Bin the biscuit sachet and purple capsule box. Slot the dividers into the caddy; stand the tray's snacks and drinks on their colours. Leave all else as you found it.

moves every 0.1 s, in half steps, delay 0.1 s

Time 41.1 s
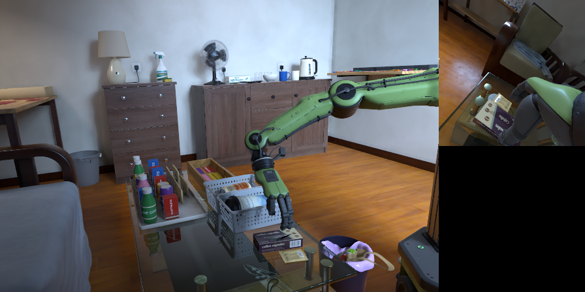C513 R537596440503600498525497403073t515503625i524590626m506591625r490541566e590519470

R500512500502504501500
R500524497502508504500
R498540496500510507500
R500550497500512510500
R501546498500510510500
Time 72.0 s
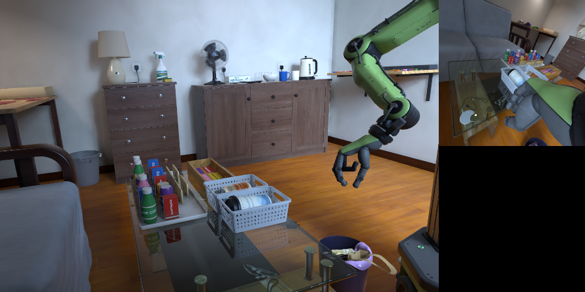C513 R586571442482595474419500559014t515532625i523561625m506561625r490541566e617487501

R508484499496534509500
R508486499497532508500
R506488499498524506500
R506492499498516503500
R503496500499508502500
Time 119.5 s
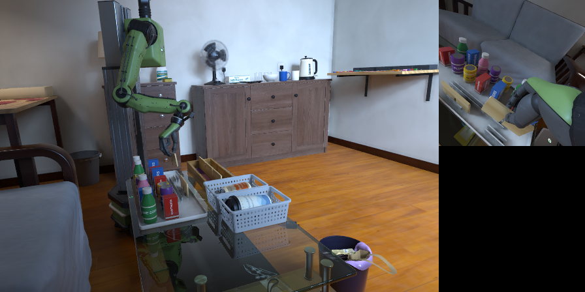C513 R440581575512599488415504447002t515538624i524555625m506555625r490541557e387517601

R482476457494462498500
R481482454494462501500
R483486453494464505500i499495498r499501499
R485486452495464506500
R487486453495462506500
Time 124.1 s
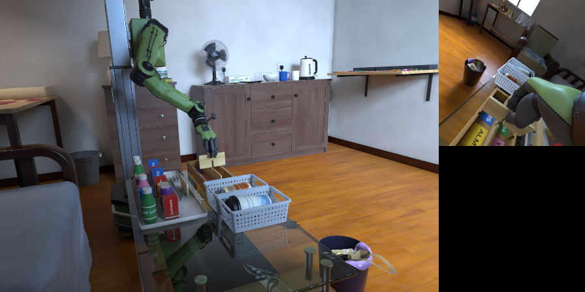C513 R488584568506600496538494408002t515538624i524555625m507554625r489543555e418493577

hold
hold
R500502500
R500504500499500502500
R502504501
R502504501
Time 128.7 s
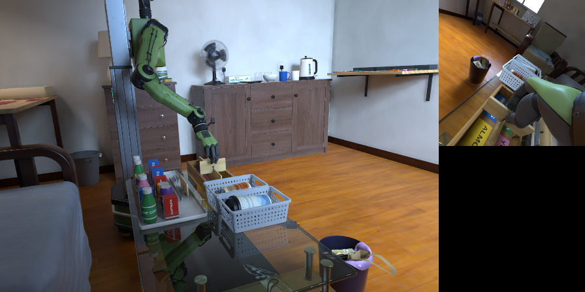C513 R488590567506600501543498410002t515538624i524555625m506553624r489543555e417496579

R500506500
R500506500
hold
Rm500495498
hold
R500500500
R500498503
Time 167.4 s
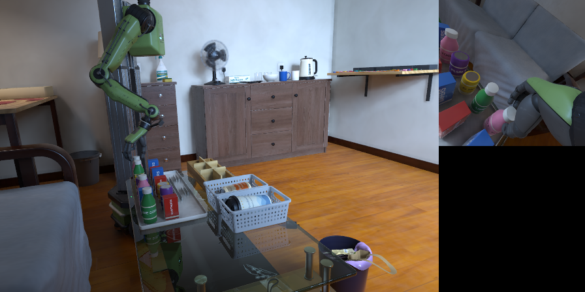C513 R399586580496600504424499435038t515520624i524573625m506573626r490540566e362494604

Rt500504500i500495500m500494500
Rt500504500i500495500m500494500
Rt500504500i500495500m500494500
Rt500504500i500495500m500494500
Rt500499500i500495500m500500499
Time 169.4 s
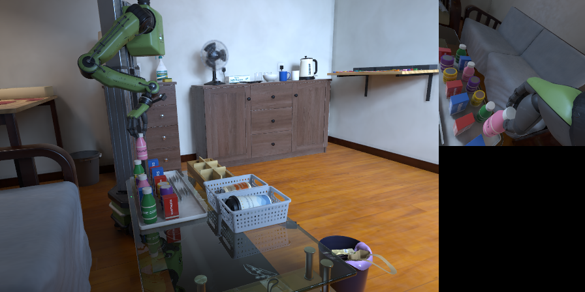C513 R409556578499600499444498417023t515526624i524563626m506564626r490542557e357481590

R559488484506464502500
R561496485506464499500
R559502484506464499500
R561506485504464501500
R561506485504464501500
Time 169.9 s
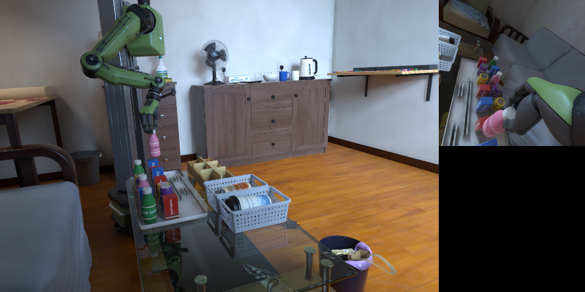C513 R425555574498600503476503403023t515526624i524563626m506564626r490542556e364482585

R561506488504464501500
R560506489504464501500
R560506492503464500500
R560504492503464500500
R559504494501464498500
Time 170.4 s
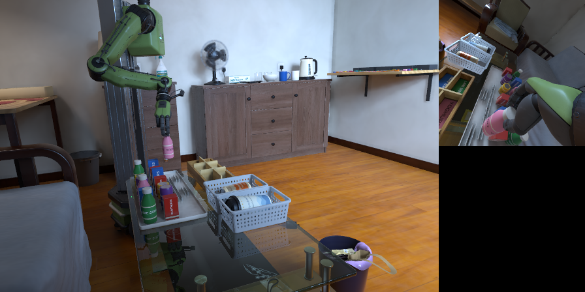C513 R442557571495600506510506401023t515526624i524563626m506564626r490542556e371486584

R558504495501464498500
R557506497500464500500
R557506500498464499500
R558504502497464498500
R556504504497464498500
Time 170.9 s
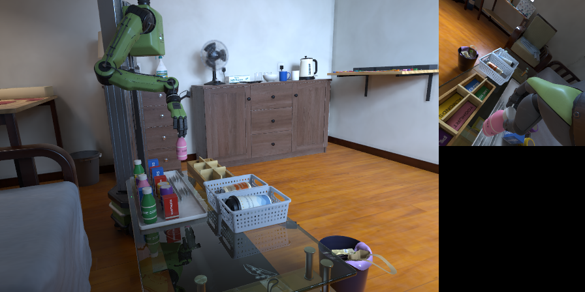C513 R457559569493600503543506410023t515526624i524563626m506564626r490542556e378491586

R554506504497464498500
R554506507495464496500
R553506509494464498500
R549512508492466497500
R543518509495470496500
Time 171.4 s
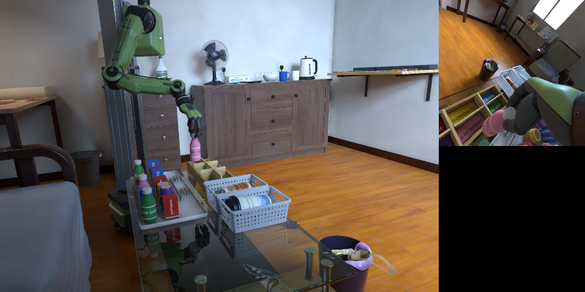C513 R473561571495600496571501430023t515526624i524563626m506564626r490542556e385497591

R530524507497480498500
R518526503498488499500i499494498m500494498r500501500
R507518500
hold
hold
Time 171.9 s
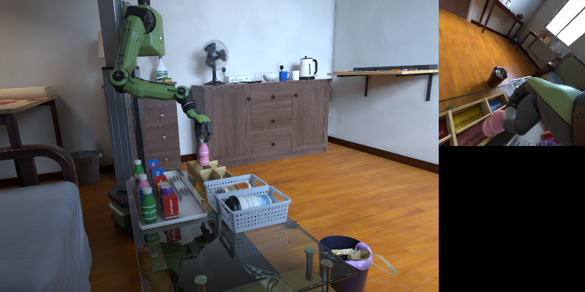C513 R478567572497600494580499440023t515526624i524563625m506564626r490543556e388500594

hold
hold
R499512502500496500500
R500526503498492499500
R502544501500490500500
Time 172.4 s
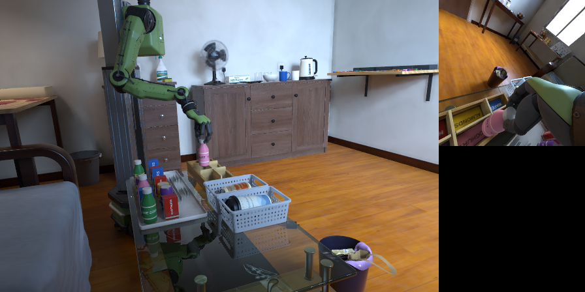C513 R478568572497600493581498441023t515526624i524563625m506564626r490543556e388500594

R500556500500492500500
R500556500501494498500
R500548500501494498500
R500534500500496500500
R498522499
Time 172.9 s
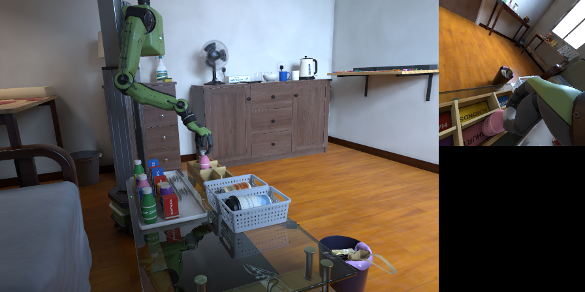C513 R479581572498600494585498447023t515526624i524563625m506564626r490543556e392503599

hold
R500502500
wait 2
R500502500t500509498i499496499m500495498
Rt500503500i500499500m500498500
R499500502t500499500i500501500m500501500
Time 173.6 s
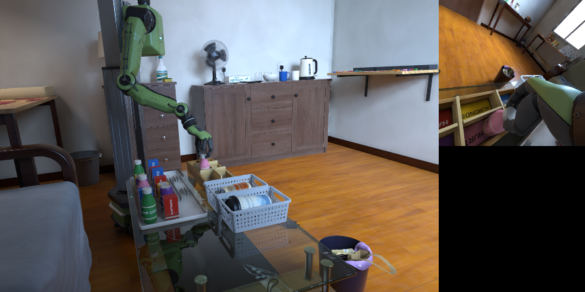C513 R479584572498600494585498448023t515525624i524563625m506564626r490543556e394504600

R499496502t500498500i500502500m500502500
R498486499t500497500i500503500m500504500
R497474498500504500500t500496500i500504500m500504500
R490462497503512500500t500490500i500513500m500513500r500498504
R482460497506520502500t500487500i500516500m500516499r500499505
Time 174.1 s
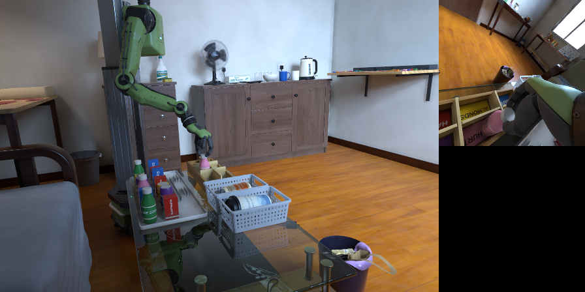C513 R478581571498600494584498446031t515522625i524567625m506568626r490543556e392503599

R474474496509528501500t500491500r500499505
R469488495510532503500r500499505
R466500495512534504500i499502500m500501500r500499505
R465504497510536503500r500499504
R465506497512536501500
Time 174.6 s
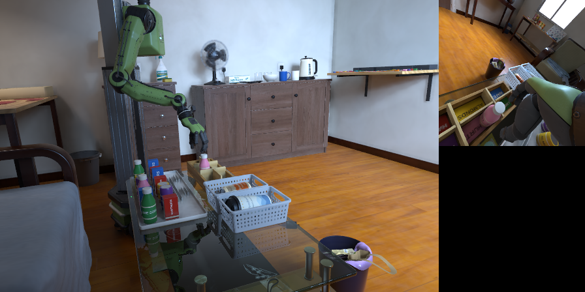C513 R470576571496600504565506424058t515510625i524583625m506584625r490541565e386500595

R467506498509536501500
R466506500509536501500
R464506498507536500500
R463506500506536502500
R464506501506536502500
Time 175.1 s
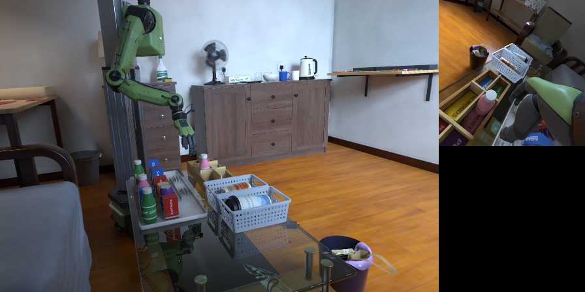C513 R461577571498599513539513409058t515510625i523583625m506583625r490540566e383499595

R465506504504538501500
R465506504504538501500
R464506506504536501500
R462506507502536501500
R462506507502536501500
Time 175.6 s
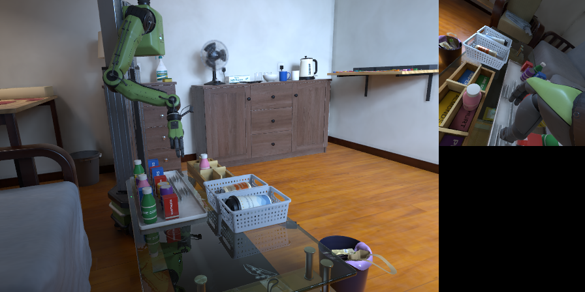C513 R452579572503598518505518402058t515510625i523583625m506583625r490540566e380498596

R464506508500538500500
R464506508500538500500
R463506510500536500500
R463506513499536502500
R463506513497538500500
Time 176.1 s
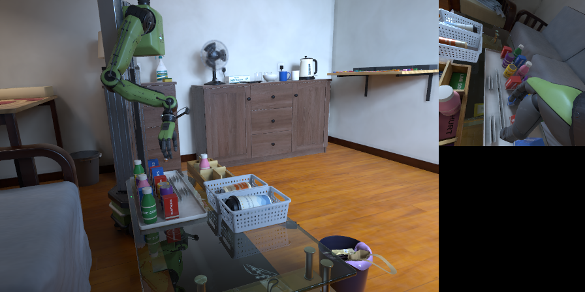C513 R442581574509598516470518406058t515510625i523583625m506583625r490540566e377498598

R463506513497538500500
R464506516497536500500
R463506517497536500500
R463506517494536501500
R464506518494536501500
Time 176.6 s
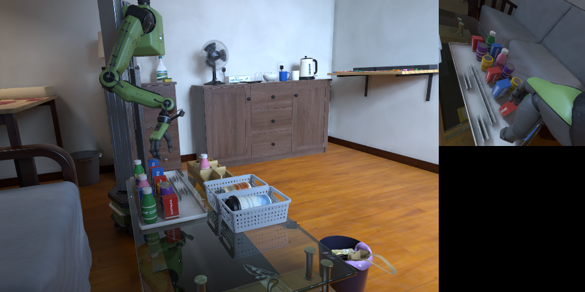C513 R431582578514599508437515424058t515510625i523583625m506583625r490540566e373499603

R466506520494538501500
R465506521493538502500
R465506521493536502500
R466504520492534501500
R469504519492530501500
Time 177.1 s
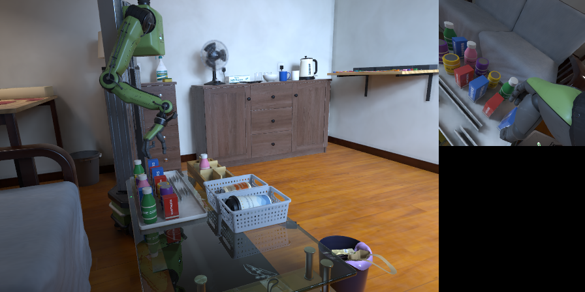C513 R422584583514599498416511447058t515510625i523583625m506583625r490540566e372500607

R477504518494524501500
R486502512496516502500
R494500505
R499500502500502500500
hold
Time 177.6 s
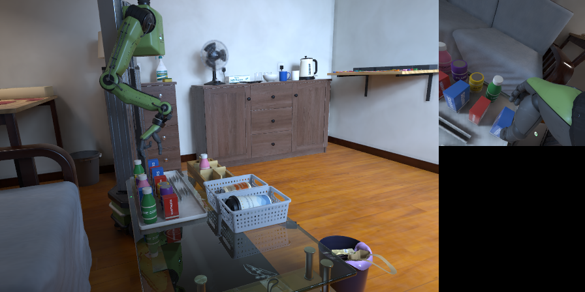C513 R416585586512599490407508464058t515510625i523583625m506583625r490540566e371501610

hold
R500510500
R500522500501502498500
R500528500501502498500
R500526500
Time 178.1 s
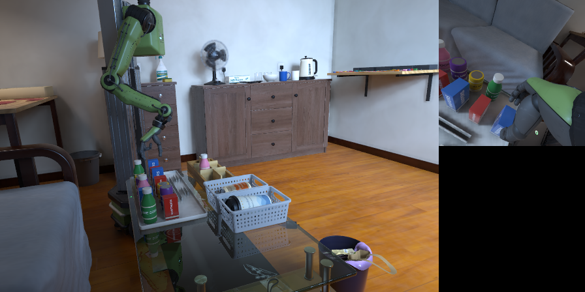C513 R416589586513599491407509465058t515510625i523583625m506583625r490540566e373502611

R500524500503500500500
R500520500
hold
R500502500
hold
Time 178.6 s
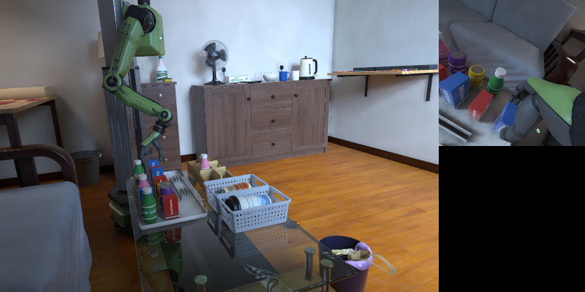C513 R416593586513599492407509465058t515510625i523583625m506583625r490540566e374503612

hold
Rt500505500i500495500m500495500
hold
Ri500495500m500495500
Rt500504500i500495500m500495500
Rt500504500i500495500m500495500
Rt500504500i500495500m500495500
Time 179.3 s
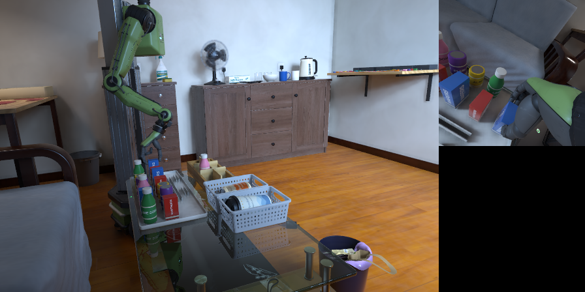C513 R416593586513599492407509465045t515515625i523575626m506576626r490540566e375503612

Rt500502500i500499500m500499500
Rt501507499i500498499m500498499r500500499
Rt501512498i500496499m500496498r500500497
Rt501512498i500495499m500495498
R500492503t501512498i499493499m500493498r500500497
R500478503r500500497
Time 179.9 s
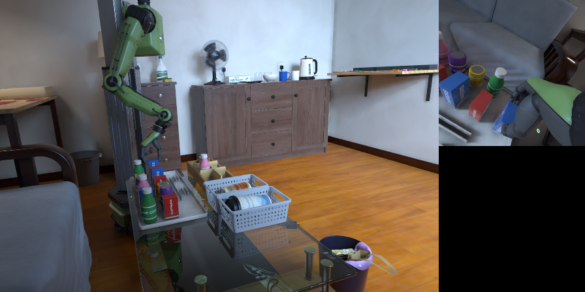C513 R416592586513599492407509465042t515518624i524575625m506575625r490541563e374503612

R502456501497500500500
R507432500494498501500t500511498r500500497
R520418493493496500500
R540414482491494499500i500493499m500494499r500501497
R558422471490494500500
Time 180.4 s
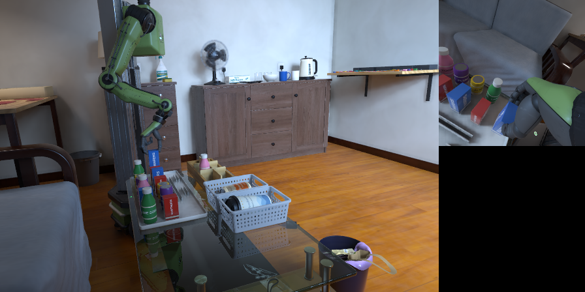C513 R419576585513598488408508463042t515517624i523574625m506574625r490541559e370500607

R577438459490494500500
R588458450493494500500r500501498
R592472446494496501500
R593482444498498503500
R594488442
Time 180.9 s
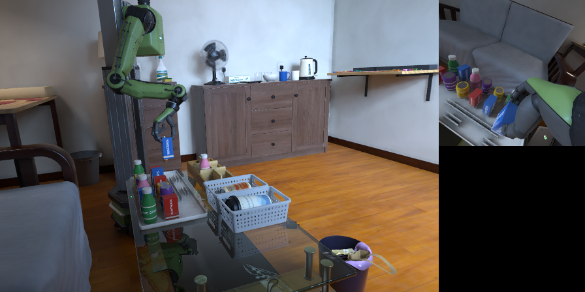C513 R439564574514597482409505458042t515517624i524574625m507574625r490542556e385502600

R594490442502502504500
R594486442505504506500
R596482444508508506500
R596476446511512508500
R589470453516514509500
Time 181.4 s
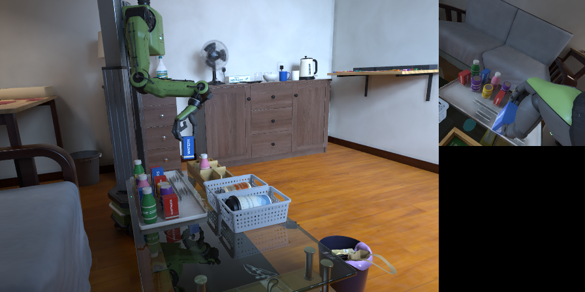C513 R467560557507599487407502462042t515517624i524574625m507574625r490542556e423499594

R576464464519516509500
R556464477517516507500
R537472487512512504500
R518482493506508502500
hold
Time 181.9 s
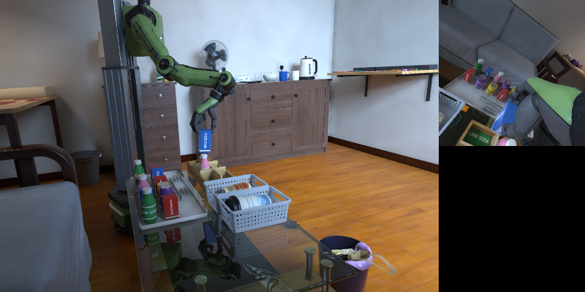C513 R483552550499600501403500475042t515517624i524574625m507574625r490542556e446486591

R502498501500500500500
Rt502512498i499494499r499501500
hold
B500500505
B500500519
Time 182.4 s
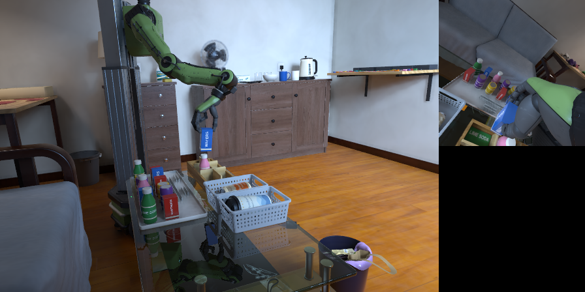C513 R484551550499600501403500475042t516517624i524574625m507574625r489543556e447486591

B500500536
R502498504 B500500545
B500500541
B500500525
hold
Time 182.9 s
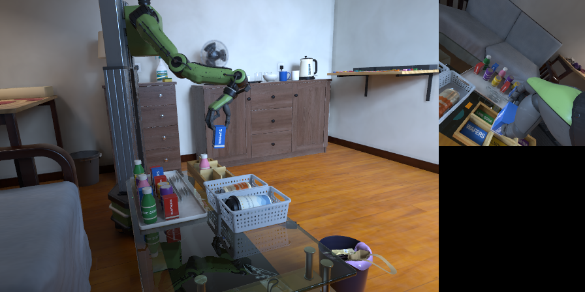C513 R500551564499600501407500463042t516517624i524574625m507574625r489543556e458486600

R498500496
hold
hold
hold
R500500500
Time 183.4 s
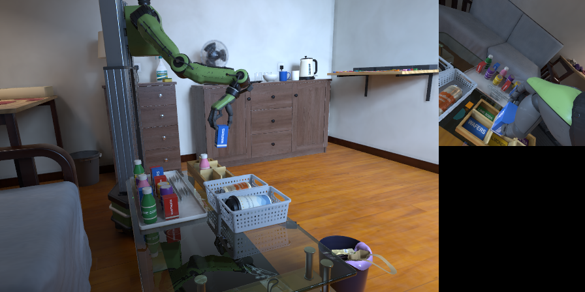C513 R500551564499600501407499463042t516517624i524574625m507574625r489543556e458486600

R500508500t500512498e500510500
R500524500e500526500
R500540500e500538500
R500550500e502542501
R502552501e503542502
